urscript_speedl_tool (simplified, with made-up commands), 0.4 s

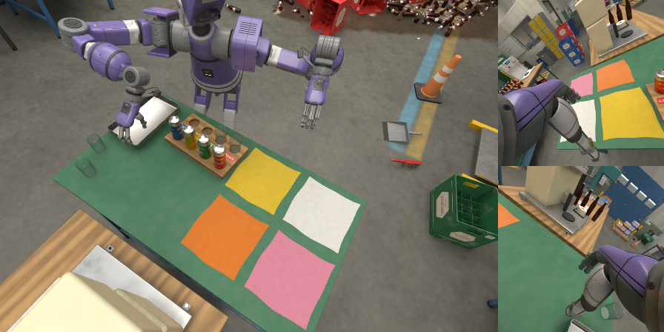R -390 842 658, 0 100 0, -47 0 -88, 75, tips 15 1 124, 24 91 125, 6 91 126, -10 40 66. L 252 696 670, 0 100 0, 18 0 98, 96, tips 15 12 123, 21 -106 124, 4 -106 125, -13 -107 122. Base. Camera 1035, 5 85 53, 100 -6 0

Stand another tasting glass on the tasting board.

right: speedl(in_tool([-0.141, 0.144, 0.025, 0.00, 0.00, 0.00]), a=5)
right: rq_move(55)
right: set_thumb([0.000, 0.000, 0.000])
right: set_index([0.000, 0.000, 0.000])
right: set_middle([0.000, 0.000, 0.000])
right: set_ring([0.000, 0.000, 0.000])
left: speedl(in_tool([0.000, 0.000, 0.000, 0.00, 0.00, 0.00]), a=5)
left: rq_move(0)
left: set_thumb([0.000, 0.000, 0.000])
left: set_index([0.000, 0.000, 0.000])
left: set_middle([0.000, 0.000, 0.000])
left: set_ring([0.000, 0.000, 0.000])
set_base([0.000, 0.000, 0.000])
